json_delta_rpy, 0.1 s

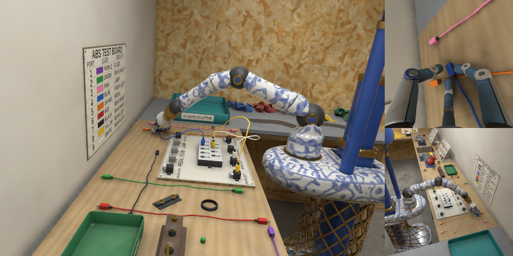R 742 -288 20, 44 -61 -66, -38 54 -75, 25, tips 0 -22 146, 18 10 146, -18 9 146. Base. Camera 524 1164 516, 2 -95 -31, -100 -5 8

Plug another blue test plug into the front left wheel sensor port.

{"arm": {"position": {"x": 0.2, "y": -1.0, "z": -0.9}, "rotation": {"roll": 0.2, "pitch": 0.1, "yaw": -2.0}, "grip": 0.23}}
